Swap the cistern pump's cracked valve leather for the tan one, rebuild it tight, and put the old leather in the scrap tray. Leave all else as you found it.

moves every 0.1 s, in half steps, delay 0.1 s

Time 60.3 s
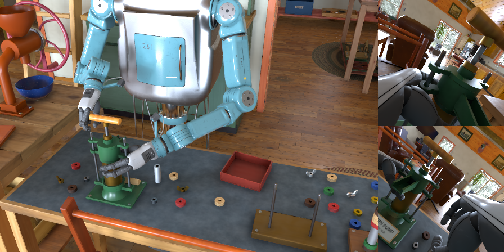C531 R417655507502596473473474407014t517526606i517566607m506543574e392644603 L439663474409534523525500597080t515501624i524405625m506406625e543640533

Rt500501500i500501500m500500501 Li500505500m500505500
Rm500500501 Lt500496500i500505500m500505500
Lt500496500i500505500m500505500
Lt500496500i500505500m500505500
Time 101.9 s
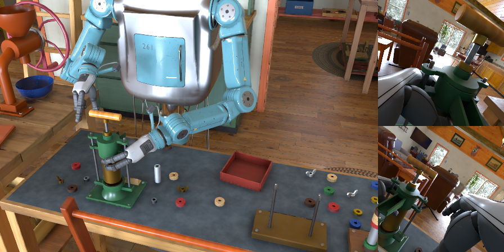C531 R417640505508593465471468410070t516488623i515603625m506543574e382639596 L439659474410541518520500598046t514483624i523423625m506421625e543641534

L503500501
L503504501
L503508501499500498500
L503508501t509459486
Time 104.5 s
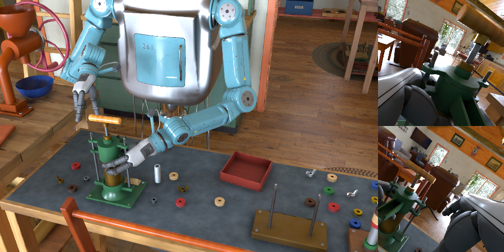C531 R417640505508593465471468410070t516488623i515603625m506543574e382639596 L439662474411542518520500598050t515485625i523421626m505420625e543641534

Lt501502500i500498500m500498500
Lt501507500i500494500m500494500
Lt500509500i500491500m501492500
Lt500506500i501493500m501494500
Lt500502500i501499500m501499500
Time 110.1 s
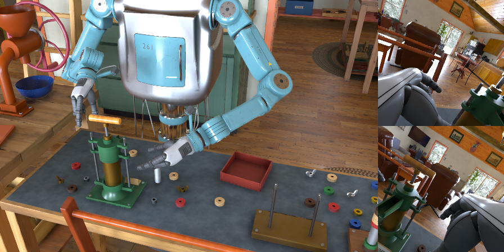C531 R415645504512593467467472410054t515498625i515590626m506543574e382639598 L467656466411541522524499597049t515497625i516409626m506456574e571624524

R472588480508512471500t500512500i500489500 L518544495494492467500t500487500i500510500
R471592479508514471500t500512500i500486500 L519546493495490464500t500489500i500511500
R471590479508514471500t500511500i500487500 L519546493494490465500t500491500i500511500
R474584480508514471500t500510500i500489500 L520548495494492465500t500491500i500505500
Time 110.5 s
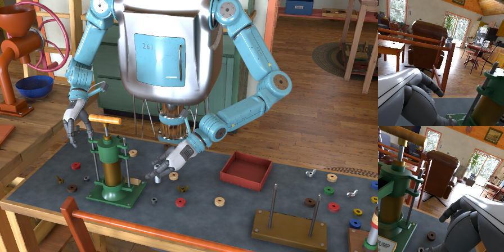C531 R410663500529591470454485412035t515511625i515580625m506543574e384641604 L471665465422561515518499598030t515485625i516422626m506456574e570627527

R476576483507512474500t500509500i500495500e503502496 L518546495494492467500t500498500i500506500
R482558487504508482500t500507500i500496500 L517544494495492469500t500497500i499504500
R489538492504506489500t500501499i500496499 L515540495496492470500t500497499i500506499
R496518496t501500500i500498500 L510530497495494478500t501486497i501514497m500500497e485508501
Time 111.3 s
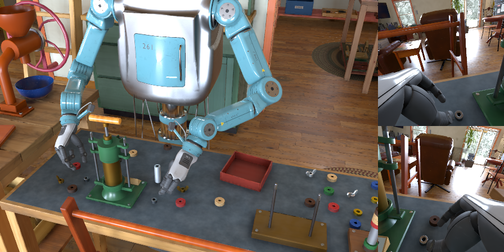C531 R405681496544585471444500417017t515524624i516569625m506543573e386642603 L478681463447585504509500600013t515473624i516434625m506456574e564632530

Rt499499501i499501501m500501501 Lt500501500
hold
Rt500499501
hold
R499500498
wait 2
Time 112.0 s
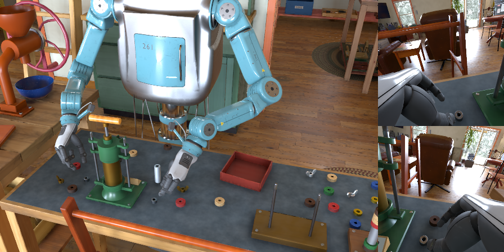C531 R405681496544585471444500417017t515525625i515569626m506544574e386642603 L478680463447585504509500600016t515475625i515431625m506456575e564632530

hold
R506508495 L492508502
R513516491499500498500 L483518502
R521528485 L475530504
R525536483 L470538504
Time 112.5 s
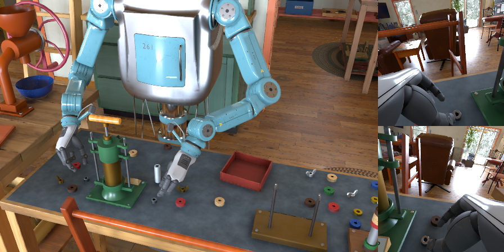C531 R406682495544585471445500417017t515525625i515569626m506544574e387643602 L476682463447585504509500600016t515475625i515431625m506456575e562633530

R521538485 L475540504
R512534492 L485534501
R504526496 L496526500
R502516499 L498516501
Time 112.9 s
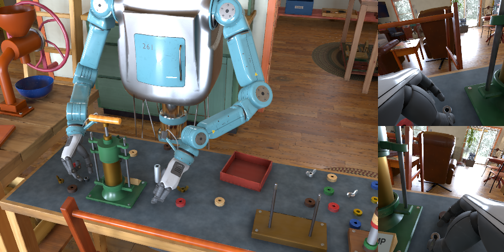C531 R410690492545585471445500417017t515525625i515569626m506544574e392644599 L472690464447585504509500600016t515475625i515431625m506456575e556636531

R500508500 L500508500
hold
L500500500
hold
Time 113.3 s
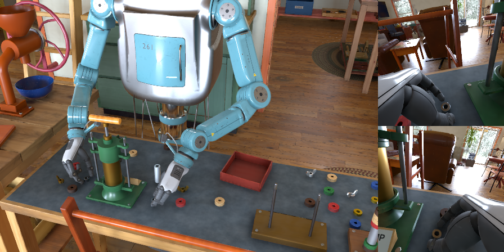C531 R410692491544585471444500417017t515525625i515569626m506544574e393645598 L471692464447585504509500600016t515476625i515431625m506456575e555637531

hold
Rt500507500i500493500 Lt500494500i500503501
hold
Ri500493500 Li500504500
Rt500506500i501493500 Lt499495500i500507500
Rt500505500i501493500 Lt499496500i500507500
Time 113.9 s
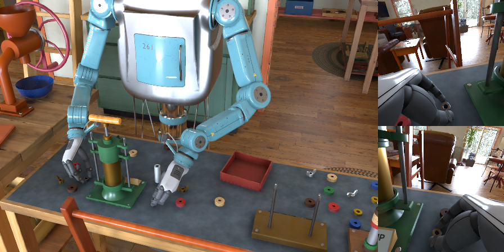C531 R410692491544585471444500417007t515531625i515563626m506544574e393645598 L471692464447585504509500600009t516470625i515434626m506456575e555637531

Rt500502499i500496499 Lt500495500
Rt501506497i501493497m500500499 Lt500499499
Rt501510496i501490496m500500497 Lt500495498i501506498m500500499
Rt501512496i502490496 Lt501491497i502510496m500500497
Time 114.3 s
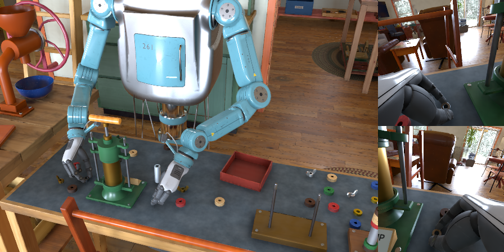C531 R410692491544585471444500417006t515531624i516560626m506544574e393645598 L471692464447585504509500600006t515469625i515438626m506456575e555637531

Rm500500497 Li501508497
Rm500500497 Lt500494499i500504499m500500497
Rt501511497m500500497 Lm500500497
Li501504499m500500497
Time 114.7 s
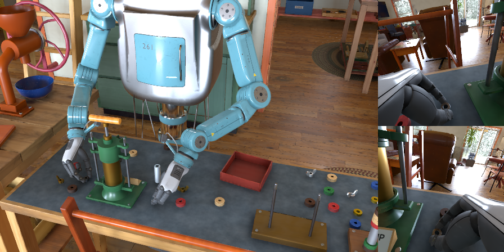C531 R410692491544585471444500417005t515532624i516560625m506544570e393645598 L471692464447585504509500600005t515468624i515439626m506456571e555637531

Rm500500497 Lm500500497
hold
R500498500
R500490500m500500497 L500492500
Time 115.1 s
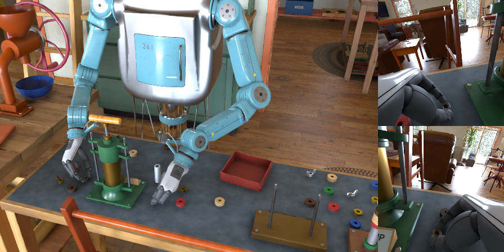C531 R410692491544585471444500417005t515532624i516560625m506544567e393645598 L471692464447585504509500600005t515468625i516439626m506456568e555637531

R500480500500498500500 L500480500
R501460497500496500500 L498458501500502500500
R502438495500494500500m500501498 L494438501500504500500
R504416489500492500500 L489418501500508500500
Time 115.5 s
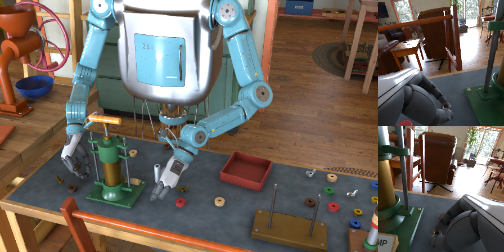C531 R411686491545585471446500416005t515532624i516560625m506545564e392644598 L471686464447585505510500600005t515468625i516439626m506456568e556636531

R506404486500488500500 L487406502500510500500e519468466
R510398484500484500500 L483396502500512500500e516464461
R510396484500484500500 L482396505502512499500t501495498i500506498m500500499e509464460
R509394482500484500500 L482394505502512499500e504464460
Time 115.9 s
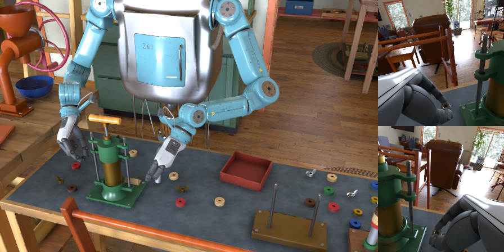C531 R412666488547585475454500411006t515532624i516560625m506546563e385640593 L468666465448585508517501599005t515468625i516439626m506456568e560630525

R506392481500484500500 L481394503500514500500i500505499
R509396482500482500500 L481396503501514502500
R513402482500484500500 L479400504501512502500
R521418480500488500500 L472418507500510500500
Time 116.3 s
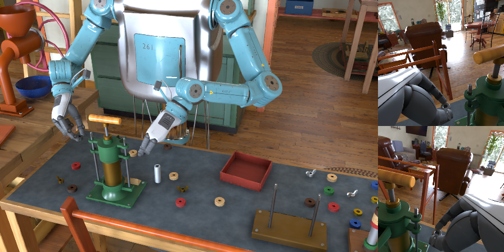C531 R414641484550585482466500406006t515532624i516560625m506546563e379632580 L464642466449585514527500596005t515468624i515439626m506456567e559621515

R529440478500490500500 L464440509500508500500
R537468477 L456468511
R542488477 L454486510
R536498482 L460498509
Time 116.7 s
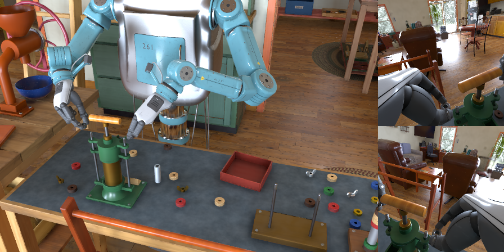C531 R420633480550585484470500405006t515532624i516560625m506546563e380629572 L457633468450585516530500595005t515468624i515439626m506456567e553619511

R525500487 L474500506
R511500495 L488500504
R504500498 L496500502
hold
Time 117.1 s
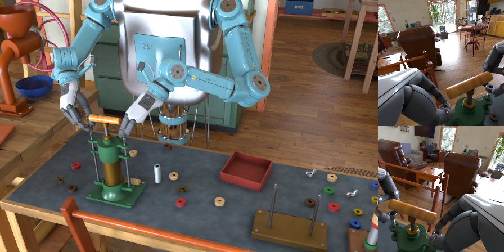C531 R425633478550585484470500405006t515532624i516560625m506546563e384629568 L452633469450585516530500595005t515468624i515439626m506456567e548620510

hold
R500508500 L500506500
R502514499t502511497 L502512499
R503518501 L502516499
R503516501 L500514500
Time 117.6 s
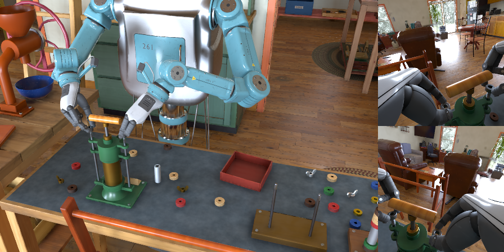C531 R425634478550585484470500405006t515532624i516560625m506546563e384629569 L452634469449585516530500595005t515468624i515439626m506456567e548620510

R500512500 L500512500
R499508498 L500510500
hold
R500502500
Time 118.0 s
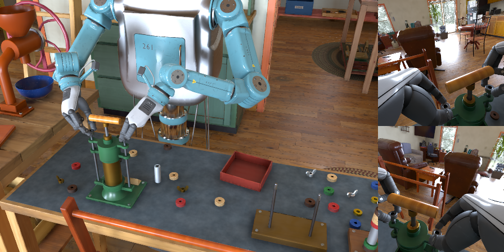C531 R425637478550585484470500405005t516532624i516560625m506546563e384630570 L452637469449585516530500595005t515468624i515439626m506456567e548621511

hold
Lt501496499i501506498
hold
R500502500 L500502500
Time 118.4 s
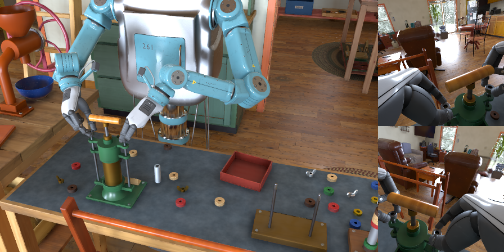C531 R425637478550585484470500405006t516532624i516560625m506546563e384630570 L452637469449585516530500595005t515468624i515439626m506456567e548621511

R500506500 L500506500
R500512500 L500512500
R500516500e495500507 L501516502
R500518500 L501516502
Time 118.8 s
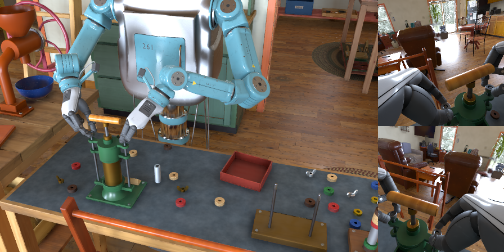C531 R425639478550585484470500405006t516532624i516560625m506546563e385631571 L452638469449585516530500595005t516468624i516440626m506456567e548622512

R500514500 L500514500
R502510499 L500512500
hold
hold
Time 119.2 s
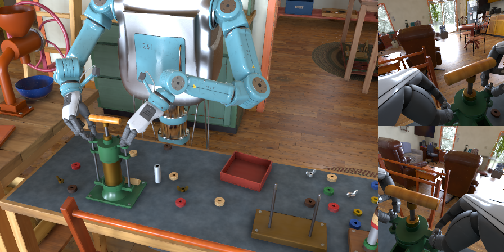C531 R425642478550585484470500405006t516532624i516560625m506546563e384631572 L452641469449585516530500595005t516468624i516440626m506456567e549623513

hold
Rt501505499i501495499 Lt500497500i500502500
Rt500501500i500500501 Lt500499500i500500501
R500500500t500499500i500501500 Lt500501500i500499500
Rt500498500i500501500 Lt500502499i500499499
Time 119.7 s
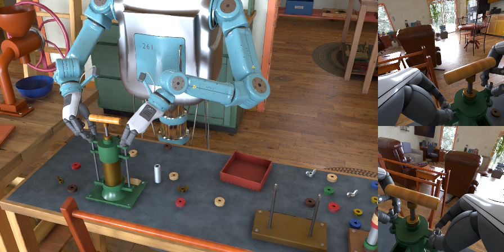C531 R425642478550585484470500405007t516531624i516561626m506546563e384631572 L452641470449585516530500595006t516469624i515438626m506456567e549623513

Rt500498500i500502499 Lt500503500i500498499
Rt500497500i499503500 Lt500503500i499497500
Rt500494500i499507500m500498503 Lt500506500i500493500m500500502
Rt500495500m500499504 Lt500504500m500500505
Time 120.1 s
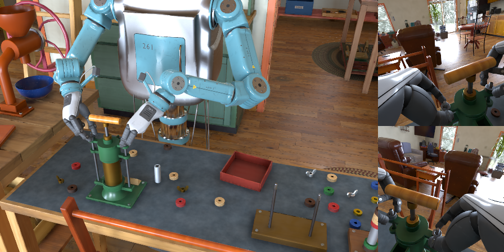C531 R425642478550585484470500405010t516529624i516563625m506546563e384631572 L452642469449585516530500595010t516471624i515437625m506456567e549623513

Rm500499507 Lm500500505
Rm500500504 Lm500501504
Lm500500502
Rm500500502 Lm500500502
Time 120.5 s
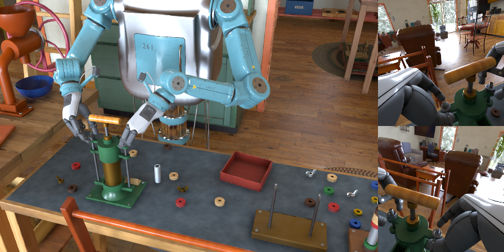C531 R425642478550585484470500405017t515525624i515569626m506544569e384631572 L452641469449585516530500595016t515475624i516431625m506456572e549623513

R496500502m500500502 L504500498
R490498503m500500502 L512498496
R477498507m500500502 L526498494
R462498513m500500502 L544500489e539488503
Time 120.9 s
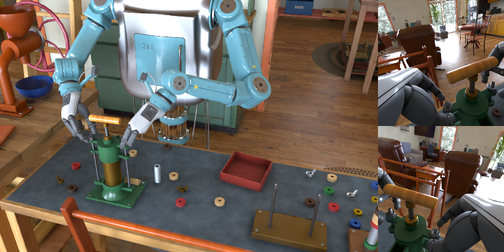C531 R424641478551585484470500405017t515524624i515569626m506544571e384631572 L454641469449585516530500595017t515475624i516431625m506457574e550623513

R448508517500504500500m500500502 L558512491500496500500t500496500i500505500
R440524519500508500500m500500502 L567528500500490500500
R437544523500514500500t500505500i500495500m500500502 L571548511500484500500
R438562527502520499500t500504499i500495499m500500501 L573564519500478500500t500497500i500503499
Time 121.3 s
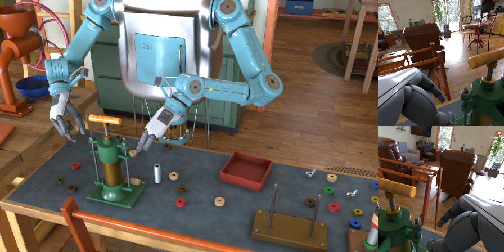C531 R411646483550585481465500406016t515525624i515569626m506543574e378632581 L468647468449585512524500597011t516472624i516435626m506457574e563623518

R438574529500524500500t500502500i500497500m500500501 L574574523500474500500t499500500i499501500
R440580528500526500500t500501500i500498500 L573578526500474500500t500499500i500503500
R439582526500528500500t500504499i501495499m500500499 L573578526500474500500t500496499i500506499m500500498
R439582526500528500500t500499500i500499500m500501500 L572580527500472500500t500499500i500499500m499500500
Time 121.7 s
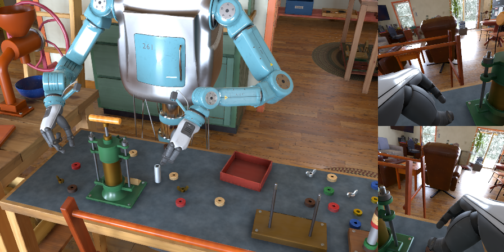C531 R400660488547584474450500413012t515528624i515565626m506543574e378635591 L482660472447585504508500600009t515471624i515437625m506457574e572626528

R442580527501526502500t500503499i500496499m500500499 L569578526500474500500i500498500m500500501e534512563
R446574525501524502500t499500501i499502501m500500501 L566574525499476498500t500502501m500500501
R456562520500520500500t500502500i500498499 L556560519499480498500
R469544514500516500500t500500501i500502501 L540544513500484500500
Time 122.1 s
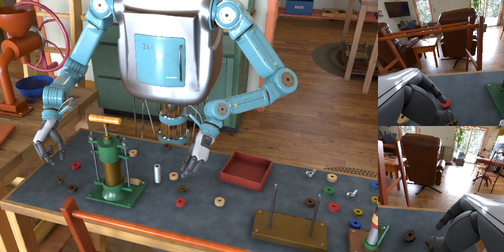C531 R388676493541585466435500424008t515530624i515563625m506543574e381639601 L496676476447585494489501599009t515470624i516437625m506456574e580629542

R481526507i500501500 L522526509502490499500
R493510504
R498502501
L500500500
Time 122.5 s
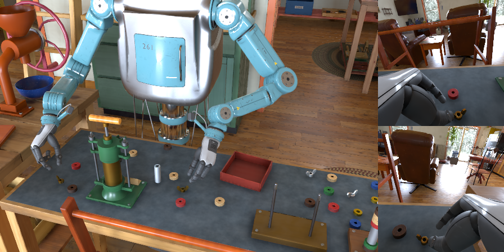C531 R384681494539585464432500427009t515530625i516564625m506544574e383640603 L500681478448585491484500599009t515471625i516436625m506456574e581631548

hold
L500502500
R503508496 L496508500
R505516493 L492516497
R507526487500502500500 L489526496
R506534486 L489534496
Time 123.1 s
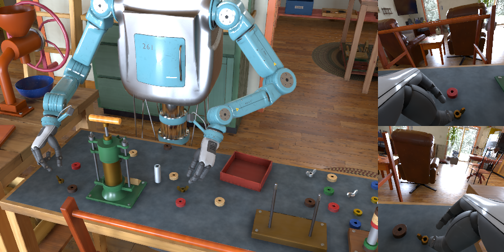C531 R385682494539585464432500427009t515530625i516564625m506544574e383641602 L499682478448585491484500599009t515471625i516436625m506456574e580632548

R504536491 L490536498
R502530495 L496530500
R501520497 L498520501
R500512500 L500514500
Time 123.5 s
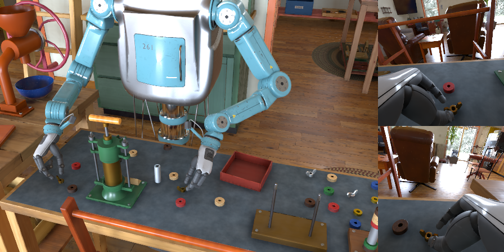C531 R386689492539585464431500428009t515530625i516564625m506544574e386642600 L498689477448585491484500599009t515471625i516436625m506456574e576635549

R500506500
hold
hold
hold
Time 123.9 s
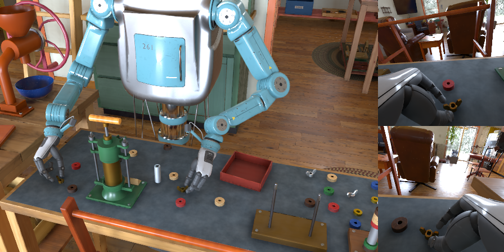C531 R386691492539585464431500428009t515530625i516564625m506544574e387642600 L498691477448585491484500599009t515471625i516436625m506456574e575635549

Rt500506500i500495500 Lt500494500i500504500
hold
Rt500506500i500495500 Lt500494500i500504500
Rt500506500i501495500 Lt499494500i500504500
Rt500505500i501495500 Lt500495500i501504500
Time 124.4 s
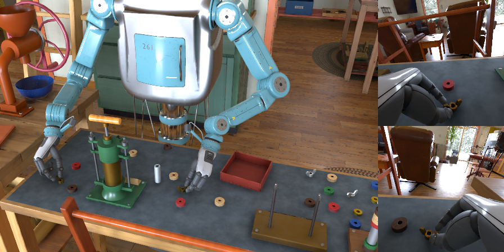C531 R386691492539585464431500428001t515535625i516559626m506544574e387642600 L498691477448585491484500599002t515465625i516440625m506456574e575635549

Rt500505500i501495500 Lt500495500i501505500
Rt500505500i501495500 Lt500494499i500505500
Rt500504499i500497499 Lt500495500i500505500
Rt500507497i501494497m500500498 Lt500496499i500502499
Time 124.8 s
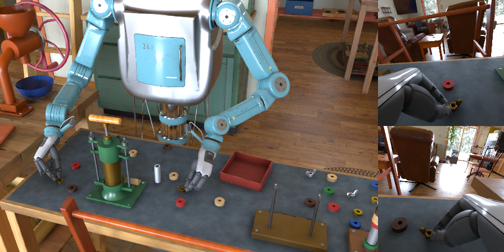C531 R386691492539585464431500428000t515539625i517555626m506544574e387642600 L498691477448585491484500599000t515460625i516444626m506456574e575635549

Rt501511495i502490495m500500497 Lt501493497i501506497m500500498
Rt501511496 Lt501489495i502510495m500500497
Rm500500497 Lm500500497
Rm500500497 Lm500500497
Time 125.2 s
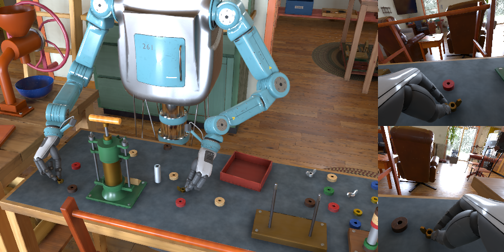C531 R386691492539585464431500428000t516541624i517554625m506544572e387642600 L498691477448585491484500599000t515459624i516445625m506456572e575635549

Rm500500497 Lt501490497m500500497
Rm500500497 Lm500500497
Lm500500497
Rm500500497
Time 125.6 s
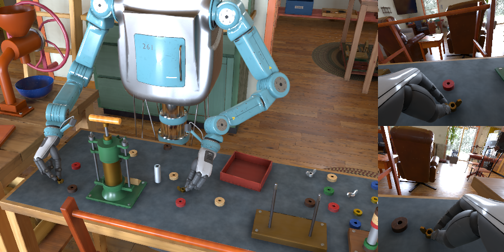C531 R386691492539585464431500428000t516541624i518554625m506544568e387642600 L498691477448585491484500599000t515459624i516445625m506456569e575635549

Lm500500497
R500490500m500500497 L500492500
R502478499500498500500 L500480500
R508456498500496500500 L494462496500504500500m500500497
R517436494500492500500i500490497m500501498 L484444495500508500500e515478472
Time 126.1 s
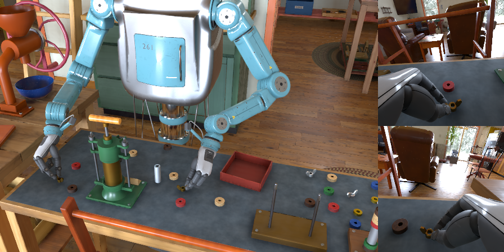C531 R386688491539585464432500427000t516541624i518554625m506544565e386642600 L497688477448585492484500599000t515459624i516445625m507456565e577634548

R528418488500484500500 L472428489500514500500e512474458
R538406486500478500500e462476479 L461418489500518500500e505474448
R544400485500476500500e464474469 L453412486501522502500e497474441
R547398483500476500500e471472461 L449408483500522500500e490472440
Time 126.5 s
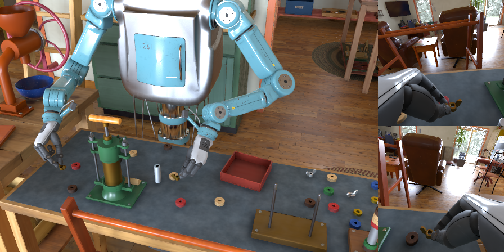C531 R391673490542585468439500421000t515541624i516555626m506545563e381639598 L492675476448585496492500600000t515459624i516445625m507456563e578630541

R547400483500474500500 L449408483500524500500
R547400483500474500500 L449408483500524500500
R547400483500474500500 L449408483501524502500
R549402482499476498500 L449408483501524502500
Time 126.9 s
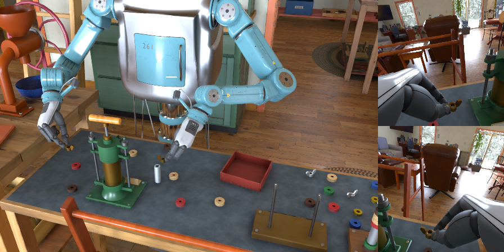C531 R401652486546585476454500411000t515541624i516554626m506545563e376633588 L482656473448585505509500600000t515459624i516445625m507456563e574625529

R551416481499478498500 L449412483500522500500
R553436480500484500500 L447420484500520500500
R553462480500490500500 L444438486500516500500
R553484480 L443458489501512502500
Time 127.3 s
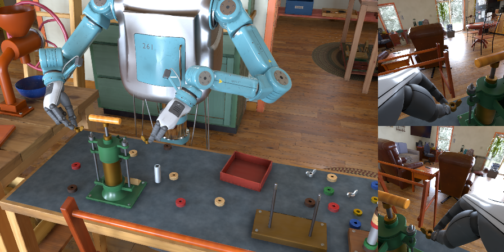C531 R412634482550585483468499405000t515541624i516554626m506545563e376627576 L471638470449585513525500597000t515459624i516445625m507456563e565619516

R541496484 L444478490
R526500489 L449492492498502501500
R513502495 L462498495
R504500498 L476500497
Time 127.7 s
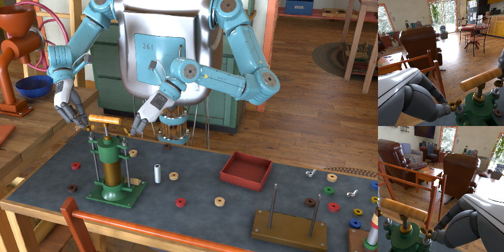C531 R421632479550585484470500405000t515541624i516554626m506545563e380627570 L458632468449585516531500595000t515459624i516445625m507456563e553618510

L488500499
hold
hold
hold
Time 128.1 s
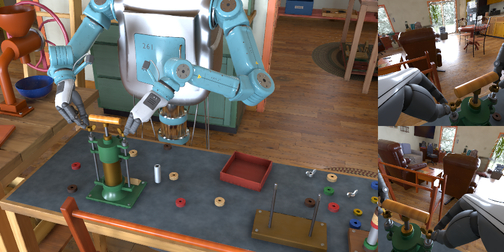C531 R421632479550585484470499405000t515541624i516554626m506545563e380627570 L456632468449585516530501595000t515459624i516445625m507456563e551618510

R501506502 L500508500
R501512502 L501514502
R503516501 L501518502
R500514500 L500514500e504500500
R500512500 L500512500
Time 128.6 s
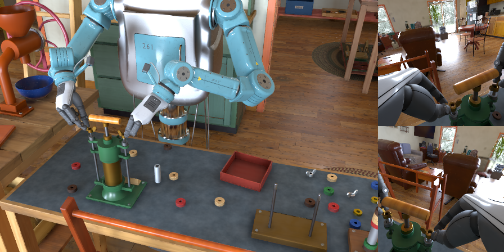C531 R421634479550585483470499405000t515541624i516554626m506545563e381628571 L456634468449585516530501595000t515459624i516445625m507456563e551619511

R500508500 L500508500
hold
R500502500
hold
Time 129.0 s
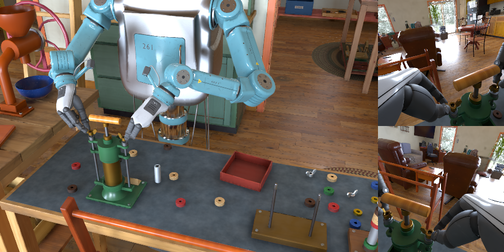C531 R421636479550585484470499405000t515541624i516554626m506545563e381629571 L456636468449585516530501595000t515459624i516445625m507456563e552619511

R500500500
hold
L500500500
hold
R500500500 L500504500
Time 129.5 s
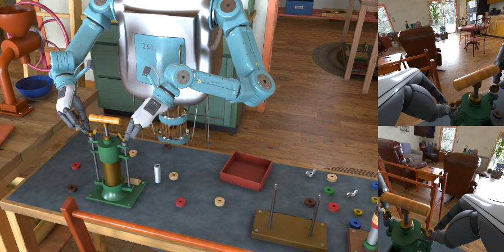C531 R421636479550585484470500405000t515540624i516554626m506545563e381629571 L456636468449585516530501595000t515459624i516445625m507456563e552619511

R500504500 L500506500
hold
hold
hold
